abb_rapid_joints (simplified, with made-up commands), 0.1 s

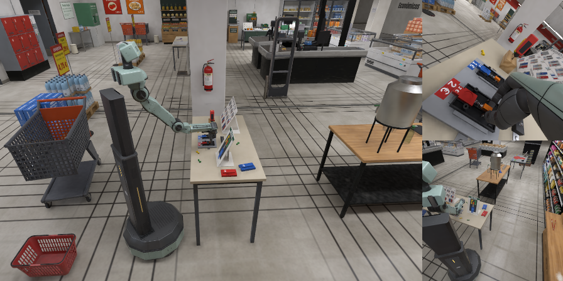R joints 14 32 50 36 -69 -76, 705 -36 899, 1 -1 -100, 61 79 0, 2, tips 20 40 149, 22 69 150, 8 54 76, -13 52 68. Torso joints 823. Base. Camera -540 -1603 2133, 53 67 -52, 78 -62 0
MoveAbsJ [14.2,32.3,49.6,35.6,-68.9,-75.8], v10, fine, tool0;
g_MoveTo 2.3;
Set_thumb [19.8,40.3,149.0];
Set_index [21.6,69.0,150.2];
Set_middle [7.9,54.4,76.2];
Set_ring [-13.4,52.2,67.7];
Set_torso [823.4];
Set_base [0.0,0.0,0.0];

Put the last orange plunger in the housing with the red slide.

MoveAbsJ [14.1,32.4,49.2,35.6,-68.7,-75.9], v20, fine, tool0;
g_MoveTo 3.2;
Set_thumb [19.8,39.8,148.5];
Set_index [21.6,70.8,150.4];
Set_middle [7.9,53.5,76.6];
Set_ring [-13.3,52.3,67.8];
